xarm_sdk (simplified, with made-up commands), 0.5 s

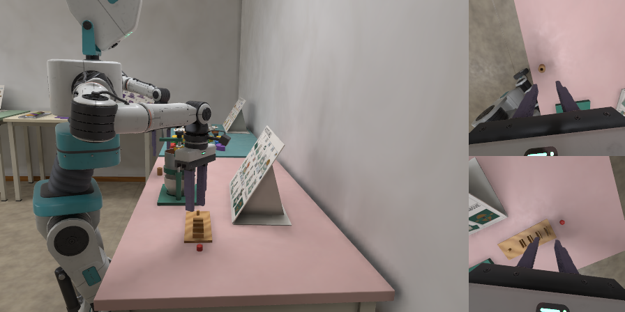R 282 -412 109, 0 1 -100, -83 -55 -1, 41. L 361 228 111, -3 -9 -100, 93 -36 0, 48. Base. Camera -62 -1310 474, 45 87 -23, 89 -45 4
right.set_servo_cartesian([281.7, -412.0, 108.5, -179.6, 0.5, -56.4])
right.set_gripper_position(273)
left.set_servo_cartesian([361.3, 228.3, 110.8, 179.9, 5.6, 69.0])
left.set_gripper_position(316)
base.move(0.0, 0.0, 0.0)

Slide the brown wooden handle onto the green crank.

right.set_servo_cartesian([267.9, -482.4, 43.0, -180.0, -0.1, -51.1])
left.set_servo_cartesian([366.9, 260.4, 63.9, 180.1, -0.2, 69.1])
